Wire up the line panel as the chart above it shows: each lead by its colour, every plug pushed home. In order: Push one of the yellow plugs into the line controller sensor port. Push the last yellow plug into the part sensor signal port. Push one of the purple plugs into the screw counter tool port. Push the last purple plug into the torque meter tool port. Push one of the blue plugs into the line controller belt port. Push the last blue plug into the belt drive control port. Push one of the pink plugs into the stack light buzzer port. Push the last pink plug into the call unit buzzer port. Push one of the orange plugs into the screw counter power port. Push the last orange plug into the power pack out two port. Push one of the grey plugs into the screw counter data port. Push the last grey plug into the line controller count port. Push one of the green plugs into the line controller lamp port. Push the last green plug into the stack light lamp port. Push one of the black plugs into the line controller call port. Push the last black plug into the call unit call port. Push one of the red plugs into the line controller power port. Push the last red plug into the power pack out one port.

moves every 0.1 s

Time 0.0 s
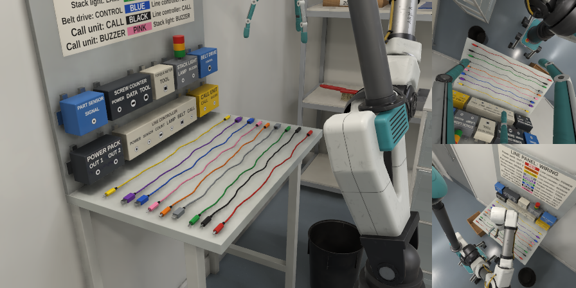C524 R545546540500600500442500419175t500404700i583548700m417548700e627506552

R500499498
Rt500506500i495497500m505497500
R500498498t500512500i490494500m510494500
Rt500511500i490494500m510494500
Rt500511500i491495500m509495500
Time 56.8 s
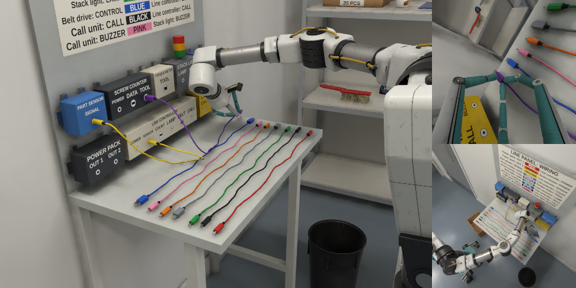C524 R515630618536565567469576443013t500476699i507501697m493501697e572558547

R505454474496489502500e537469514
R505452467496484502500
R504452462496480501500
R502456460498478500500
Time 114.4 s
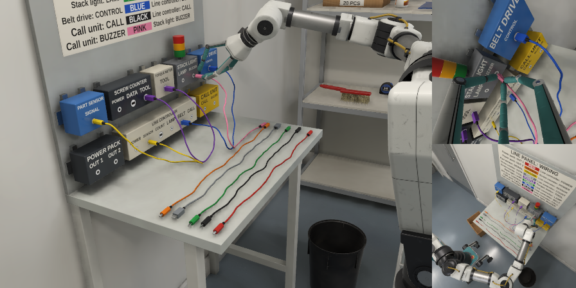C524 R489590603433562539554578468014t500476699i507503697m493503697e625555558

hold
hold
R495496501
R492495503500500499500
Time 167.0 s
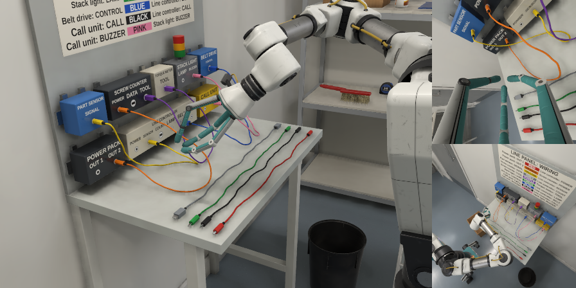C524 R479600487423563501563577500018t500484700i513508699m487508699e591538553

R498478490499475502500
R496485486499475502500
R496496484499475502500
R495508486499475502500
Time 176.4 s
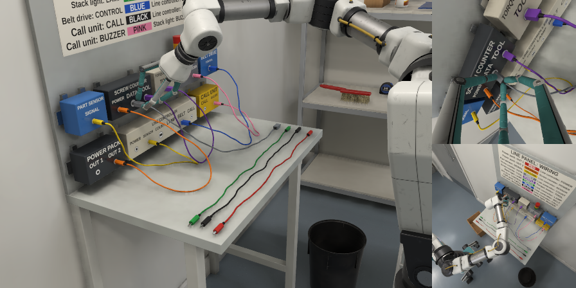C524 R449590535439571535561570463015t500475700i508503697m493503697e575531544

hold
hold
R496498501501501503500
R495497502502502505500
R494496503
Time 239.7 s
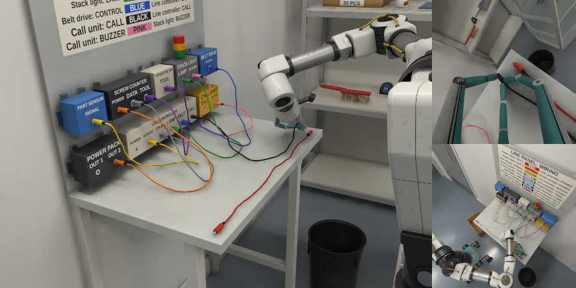C524 R565632591532564570474577441014t500475700i507502697m493502697e624552558

R472466494500487500500
R472469495500482500500
R477474496500479500500
R485481498500477500500
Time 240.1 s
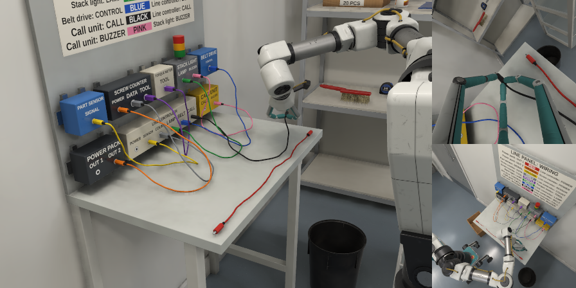C524 R557623590521565573483576438014t500475700i507502697m493502697e625549558

R490486499501476500500e536497495
R493490500501475500500e540501492
R493492500501475500500e543503491
R493493500500475500500
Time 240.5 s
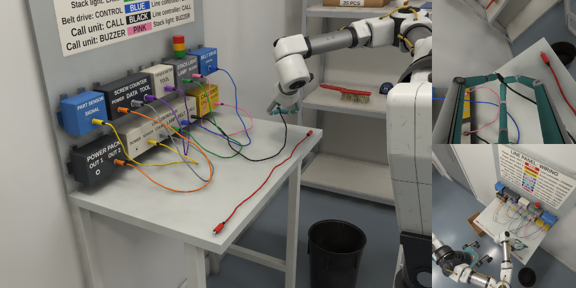C524 R551619590497564577503577436014t500475700i507502697m493502697e637548556

R493495500500476500500
R492497501500476501500
R492497502500476501500
R492497502500475501500
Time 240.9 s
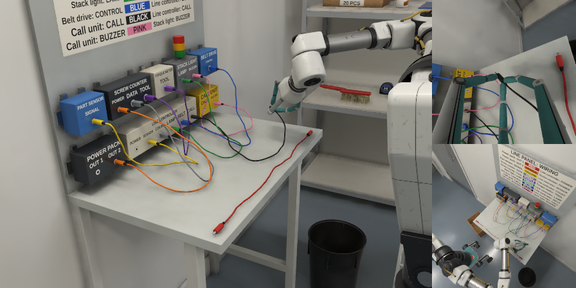C524 R547618591479565573518576438014t500475700i507502697m493502697e650552552

R492497503501475500500
R492497503501475500500
R491498504500475501500
R490498505500476501500
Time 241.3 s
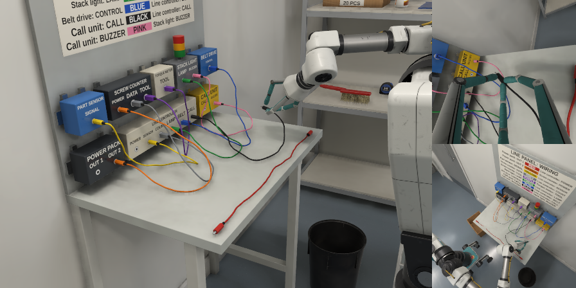C524 R543618591457565563537576447014t500475700i507502697m493502697e662556547

R486498509500476501500
R475500517501477501500
R463504525500478501500
R453508531500482501500
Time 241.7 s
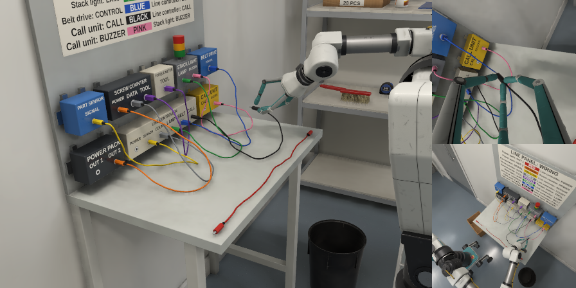C524 R536618594443565551548576457014t500475700i507502697m493502697e664557547

R447509534500486500500e450486525
R447509534501490500500
R450508532501493500500
R456507528501495501500
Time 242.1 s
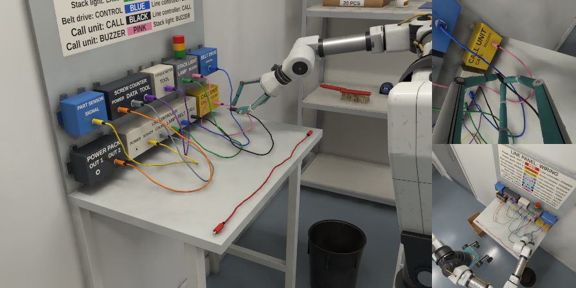C524 R516622606436565540556576466014t500475700i507502697m493502697e646553554

R462506523
R469503518501498501500
R476501512
R486500507
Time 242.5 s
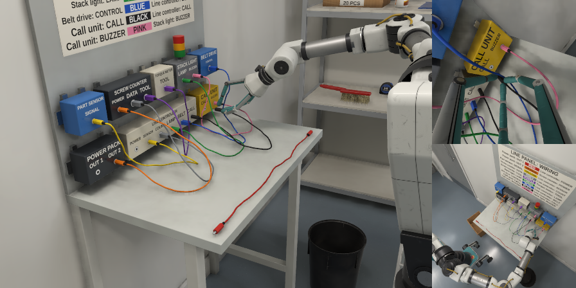C524 R504624613434565538556576468014t500475700i507502697m492502697e634553557

R493499502
hold
hold
hold
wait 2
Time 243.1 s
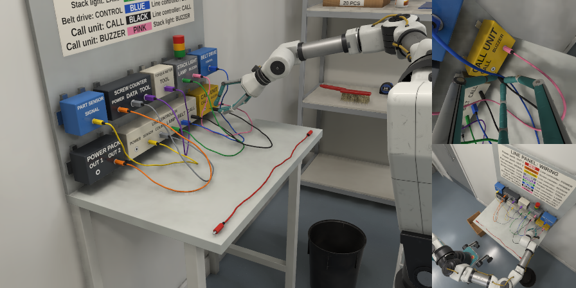C524 R502625614434564538556577468014t500475700i507502697m492502697e631553557

hold
R501499497
hold
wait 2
R497499500
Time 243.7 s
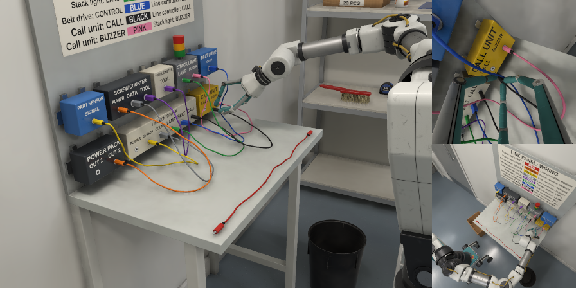C524 R502625614434564538556577468014t500475700i507502697m492502697e632553557

R493500502499500499500
R491500504e487500502
R490499503
R492498503
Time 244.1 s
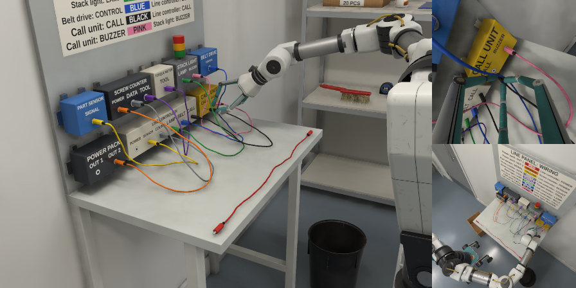C524 R499625615434565538557576467014t500475700i507502697m492502697e628553558

R493498502
R493498502
R494497502
R496497501
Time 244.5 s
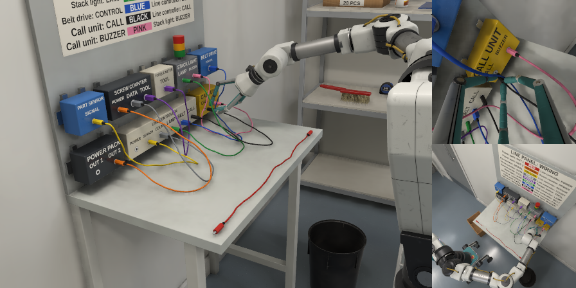C524 R497625617434565538557576467014t500475700i507503697m492503697e626553558

hold
hold
hold
R495496500
R491494502500500499500
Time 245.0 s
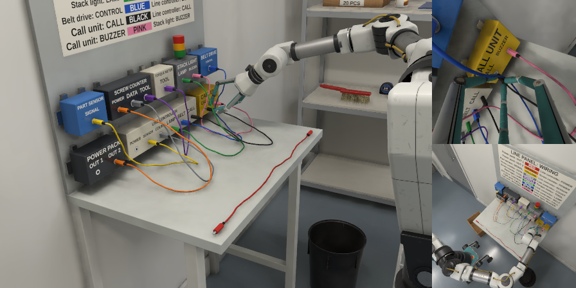C524 R497625617434565538557576467015t500475700i507504697m492504697e625553558

R489493503
R488493503
R489493503
R489493503i489493496m512494496
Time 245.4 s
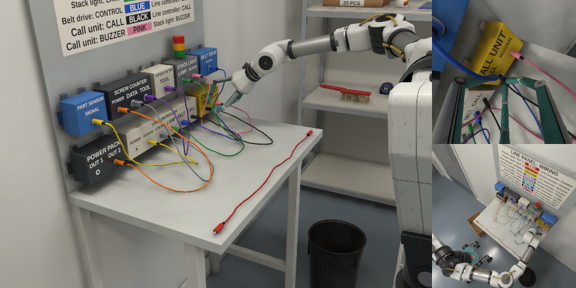C524 R495624618435567537558575467018t500475700i507507697m492507697e622552558

R488493503m512492496
R488493504m511491495
hold
R491494502i489491496m512491496
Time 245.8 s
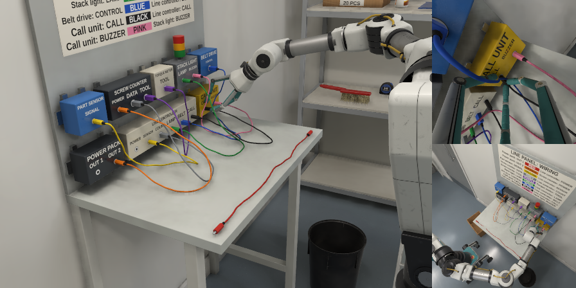C524 R494623619436567537558574467021t500475700i507510697m492510697e620552558

hold
hold
hold
R496499498t500503500i507496502m493497502
R500502496t500506500
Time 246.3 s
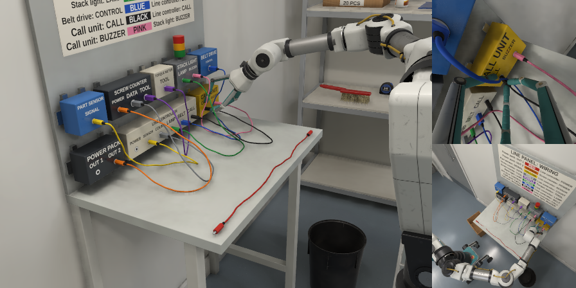C524 R493623619436567537558574467022t500476700i508512698m492512698e620552558

R503505495
R507506493t500506500i502498501
R510502493t500503499i496497499m504497499
R508498494t500508497i488493496m512492496
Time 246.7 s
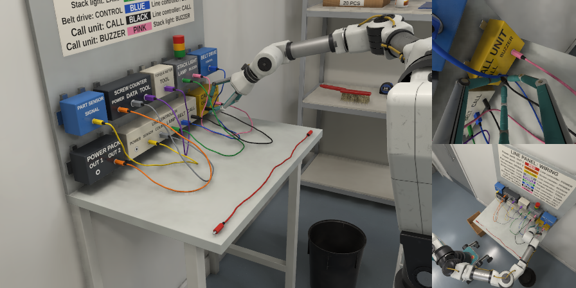C524 R494625618435566538557575467019t500484699i513507699m486508699e622553558

R506492494t500501500i500501500m500500501
R507486494m496503502
R513480490i506504502m494504502
R520478484i502501500m498501500
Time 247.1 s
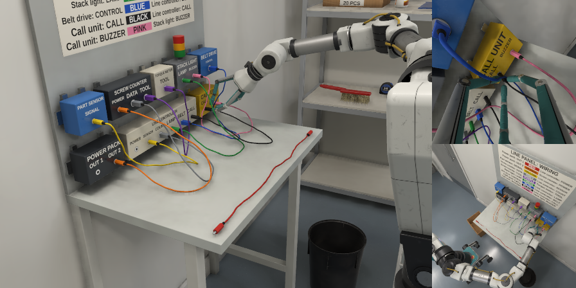C524 R497621616435566538557575467017t500485699i513508699m487508700e626552558

R531481478e534494494
R539483473
R547488468499501500500
R552491464500502500500
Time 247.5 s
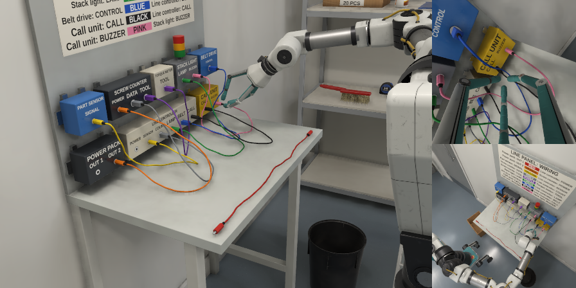C524 R509616609435566538557575467018t500485699i513508699m486508699e641550555

R556492462500504500500
R556491461500506501500
R553484462500511501500
R549479464500515501500
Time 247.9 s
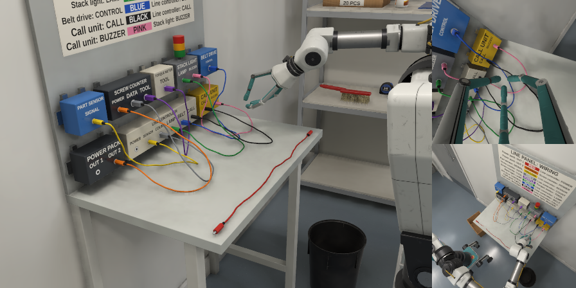C524 R526614600436565541554576465018t500485699i513508699m486508699e661556548

R537470471501519500500
R527465479500522499500
R518463486500523499500
R516465489500524499500
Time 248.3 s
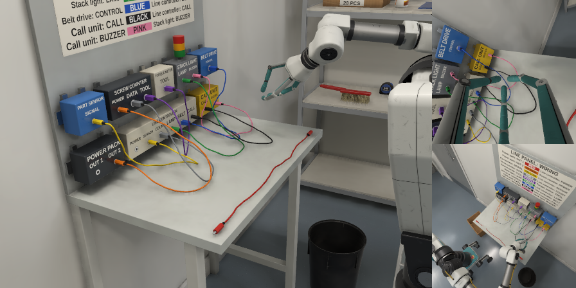C524 R541603592448564556544576453018t500485699i513508699m486508699e667557545

R518471489500525499500
R521476488500525500500
R524483487500525500500
R528487486500525500500e487488506
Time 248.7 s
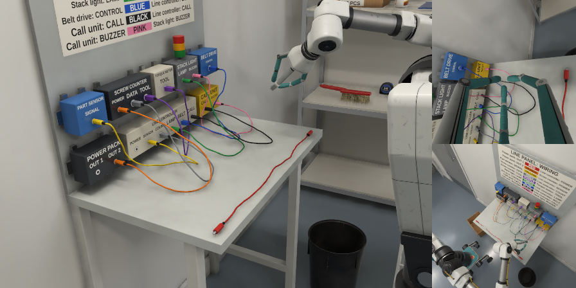C524 R549595589466565568529576442018t500485699i513508699m486508699e662553547

R530493485499525499500e488489505
R532497485499524499500e488490505
R530504486499524499500e486491505
R528508487500524499500
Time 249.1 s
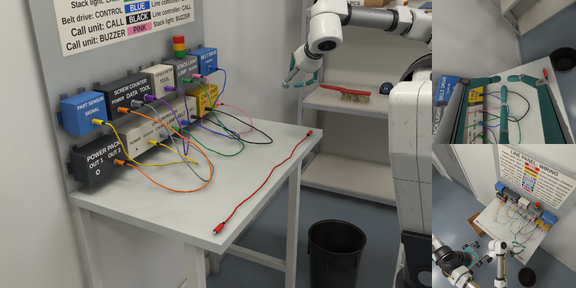C524 R561594586486565574512576436018t500485699i513508699m486508699e658550549

R524513489500525499500
R521517490500525499500
R516524492499525500500
R512530493499524500500
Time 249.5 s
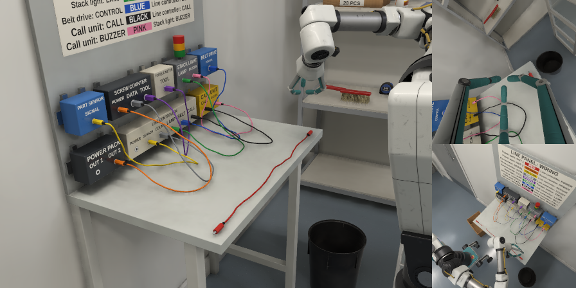C524 R570600583507566575493575435018t500485699i513508699m486508699e650547552

R509537494500524500500e465497512
R507542496500524499500
R504547497501522499500
R502550497501520499500
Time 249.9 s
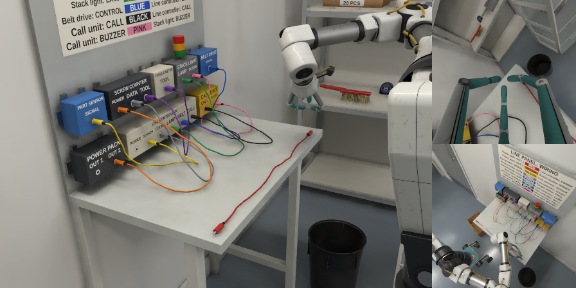C524 R573612582525566571478575438018t500485699i513508699m486508699e637546556

R500548496502515500500
R499543495502510500500e473513506
R498534495501506500500
R497526495
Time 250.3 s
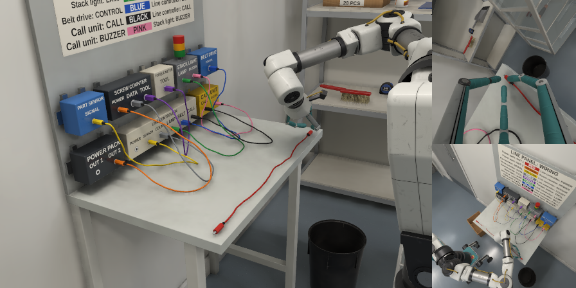C524 R574629581538564567468577445018t500485699i513508699m486508699e626551558

R498515496
R499507497
hold
hold
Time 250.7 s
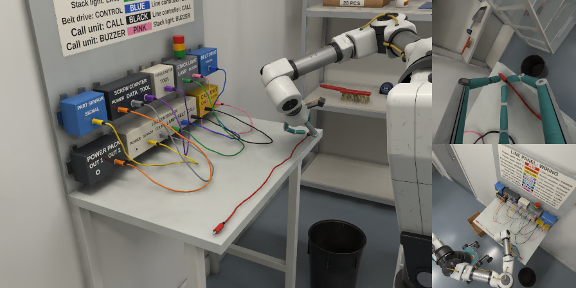C524 R574633580539564566467577445018t500485699i513508699m486508699e623552558

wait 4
R500498499
hold
hold
R501498504
R503500509
